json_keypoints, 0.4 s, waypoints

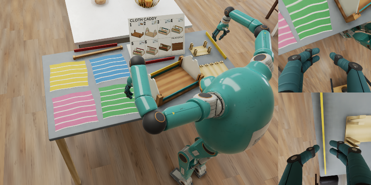R 496 -547 932, 2 7 -100, 35 93 7, 26, tips 0 -22 146, 12 21 147, -12 21 146. L 314 417 1104, 1 0 -100, -70 -72 0, 26, tips 0 22 145, 12 -21 146, -12 -21 147. Base. Camera -293 929 2090, 48 -42 -77, -62 -79 5
{"right": {"points": [493.5, -555.2, 1051.9, 488.0, -568.6, 930.6, 504.1, -525.7, 933.8], "thumb": [0.0, -22.4, 145.8], "index": [11.5, 20.6, 146.5], "middle": [-11.5, 20.6, 146.4]}, "left": {"points": [313.1, 417.6, 1224.1, 298.2, 401.2, 1104.0, 330.1, 433.8, 1104.2], "thumb": [0.0, 21.8, 145.4], "index": [11.5, -20.9, 146.4], "middle": [-11.5, -20.9, 146.8]}, "base": [0.0, 0.0, 0.000]}

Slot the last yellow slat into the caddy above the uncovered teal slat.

{"right": {"points": [488.3, -553.8, 1003.6, 482.8, -566.5, 882.2, 498.8, -523.7, 885.7], "thumb": [0.0, -22.3, 145.9], "index": [11.5, 20.8, 146.5], "middle": [-11.5, 20.7, 146.3]}, "left": {"points": [313.2, 417.7, 1224.3, 298.1, 401.1, 1104.2, 330.3, 434.0, 1104.4], "thumb": [0.0, 21.4, 145.6], "index": [11.5, -21.0, 146.3], "middle": [-11.5, -21.0, 146.8]}, "base": [0.0, 0.2, 0.000]}
